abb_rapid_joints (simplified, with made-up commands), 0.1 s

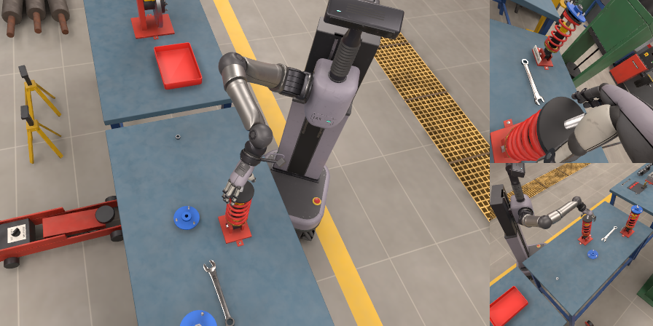R joints 139 48 51 97 89 69 -109, 561 -209 290, 2 9 -100, 90 -43 -2, 81, tips 13 -16 101, 17 91 104, 3 94 102, -10 95 100. Torso joints 668. Base. Camera 1149 -145 1349, -55 -7 -83, -26 96 9
MoveAbsJ [139.4,47.9,50.6,97.1,89.0,68.5,-108.7], v10, fine, tool0;
g_MoveTo 80.6;
Set_thumb [13.1,-16.3,100.8];
Set_index [17.5,90.6,103.6];
Set_middle [3.1,94.4,102.5];
Set_ring [-10.3,94.5,99.5];
Set_torso [667.9];
Set_base [0.0,0.0,0.0];

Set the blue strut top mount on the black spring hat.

MoveAbsJ [139.7,47.8,50.8,96.7,89.5,68.9,-109.1], v20, fine, tool0;
Set_thumb [13.2,-16.0,101.0];
Set_index [17.6,94.1,101.5];
Set_middle [3.1,93.8,102.8];
Set_ring [-10.3,94.7,99.4];
Set_base [-0.1,-0.2,0.0];
